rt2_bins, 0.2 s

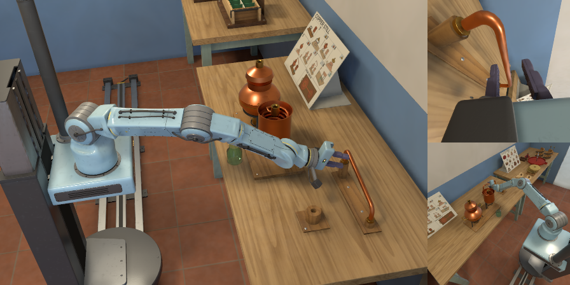R 882 -218 108, 94 -16 -29, 26 -21 94, 37. Base. Camera 327 -1340 1176, 9 78 -62, 99 -16 -6

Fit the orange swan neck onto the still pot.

0 132 127 126 128 128 128 126 128 128 128
